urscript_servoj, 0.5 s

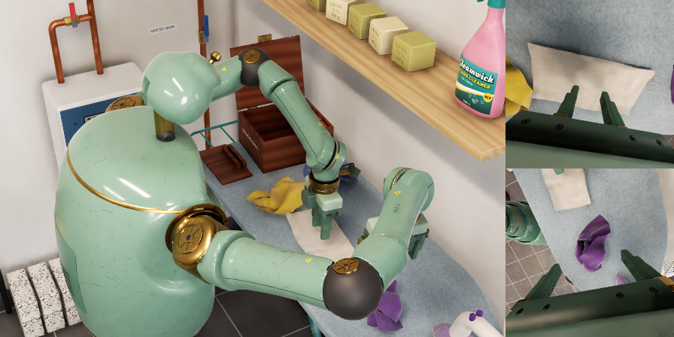R joints 140 64 -122 113 -94 94 -70, 450 -290 1019, 1 20 -98, 100 -9 -1, 110. L joints 118 2 -112 93 131 -81 102, 440 -43 917, -1 0 -100, -10 -100 0, 40. Torso joints 263. Base. Camera -233 -1173 2016, 33 75 -58, 91 -41 -1
servoj([2.4424, 1.1142, -2.1369, 1.9737, -1.6406, 1.6404, -1.2176]) # right
rq_move(0) # right
servoj([2.0633, 0.0308, -1.9621, 1.6296, 2.2865, -1.4062, 1.7768]) # left
rq_move(161) # left
set_torso([0.263])
set_base([0.000, 0.000, 0.0000])

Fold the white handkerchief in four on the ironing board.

servoj([2.0537, 0.0369, -1.9675, 1.6213, 2.2771, -1.4051, 1.7652]) # left
set_base([0.000, 0.000, 0.0001])
